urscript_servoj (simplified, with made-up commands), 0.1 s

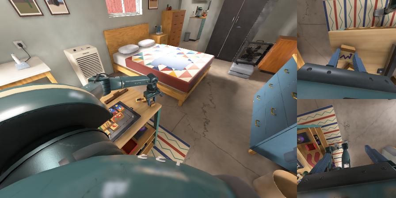R joints 113 58 -94 123 -71 97 -114, 356 -216 319, 0 0 -100, 0 -100 0, 110. L joints 57 50 -71 71 -107 77 -86, 516 370 24, 0 -1 -100, -96 27 -1, 39. Torso joints 420. Base. Head 39 44. Camera 93 52 572, 56 46 -69, 64 -77 0
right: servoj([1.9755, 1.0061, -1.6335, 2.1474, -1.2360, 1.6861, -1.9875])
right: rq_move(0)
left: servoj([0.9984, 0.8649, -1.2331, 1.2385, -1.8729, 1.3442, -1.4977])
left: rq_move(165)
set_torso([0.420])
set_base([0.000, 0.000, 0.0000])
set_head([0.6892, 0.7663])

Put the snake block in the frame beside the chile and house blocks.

left: servoj([1.0292, 0.8904, -1.2229, 1.2844, -1.8603, 1.3916, -1.4820])
left: rq_move(186)
